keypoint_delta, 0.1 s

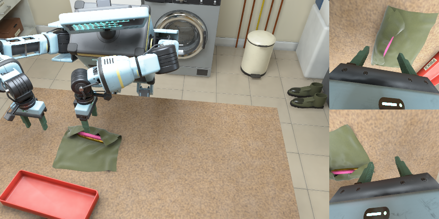R -502 892 807, 0 100 1, -99 0 17, 60. L -291 892 830, 0 100 1, -15 1 -99, 80. Base. Camera 995, 0 70 71, 100 -1 0

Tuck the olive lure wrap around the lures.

R500500500 L500509500500500500500500500
